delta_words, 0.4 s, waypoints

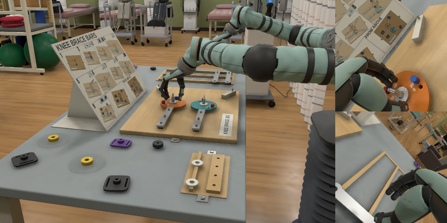R 226 320 1470, 0 100 0, -97 0 22, 34, tips 12 16 104, 18 62 105, 3 63 105. L 16 381 1089, 0 100 0, 93 0 -38, 34, tips 13 -16 105, 20 -62 105, 6 -63 106. Base. Camera 432, 0 37 93, 100 1 0

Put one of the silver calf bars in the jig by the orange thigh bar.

R left 5 down 54 ccw 1 open 1t500500500i500500500m500500500 L right 4 up 52 near 27 tipaway 0 open 3t500502500i500498500m500498500 B500500500
